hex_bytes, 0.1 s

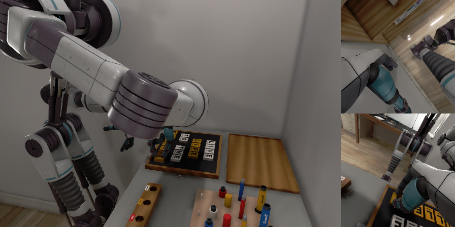R -39 501 853, -4 99 -15, -97 0 25, 6, tips 21 40 153, 24 76 155, 9 56 78. L -291 606 1173, -73 63 27, -62 -78 12, 119, tips 21 14 152, 30 -130 154, 6 -130 154. Base. Camera 1374, 0 36 93, 100 -1 0

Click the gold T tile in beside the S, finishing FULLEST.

7FE80081D800800800FFF800800800800800800800800800800800800800800800000800800800800800800800800800800800800
